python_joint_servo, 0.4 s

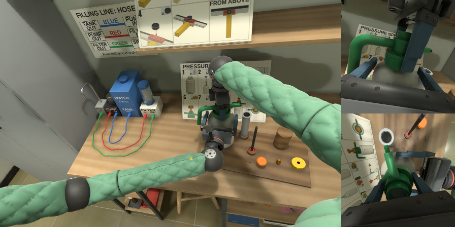R joints 70 49 -85 92 77 -80 -62, 825 -314 217, 0 1 -100, -96 -27 0, 72. L joints 31 -9 -63 71 -65 -62 -92, 823 -314 186, 100 -1 0, -1 -100 0, 110. Torso joints 940. Base. Camera 276 -404 842, 59 35 -73, 31 -93 -19
right.servo_j([1.229, 0.849, -1.485, 1.604, 1.340, -1.398, -1.079])
right.gripper.move(0.072)
left.servo_j([0.544, -0.151, -1.107, 1.231, -1.136, -1.076, -1.611])
left.gripper.move(0.110)
torso.move(0.940)
base.move(0.000, 0.000, 0.000)

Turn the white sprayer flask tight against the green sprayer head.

right.servo_j([1.230, 0.851, -1.486, 1.608, 1.339, -1.395, -1.150])
right.gripper.move(0.062)
left.servo_j([0.543, -0.152, -1.108, 1.228, -1.139, -1.075, -1.605])
